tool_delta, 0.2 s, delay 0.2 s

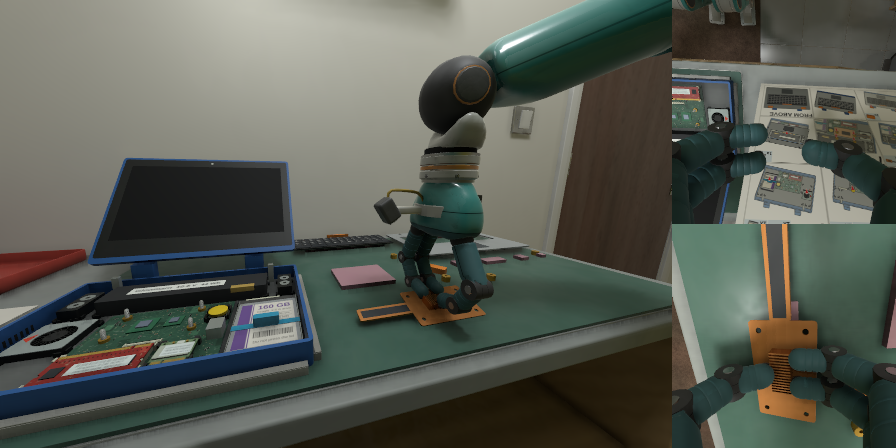R 124 146 259, -1 100 1, -25 -1 97, 10, tips 0 -16 130, 12 11 130, -12 12 130. L -400 -84 84, -1 100 0, -97 -1 -25, 24, tips 0 22 129, 12 -20 131, -12 -20 130. Base. Camera 164, 0 18 98, 100 0 0

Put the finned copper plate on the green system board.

R506501472500500500490t500508496i500494497m500495497 L500500500500500500499t500501500i500500500m500500500 B500500500
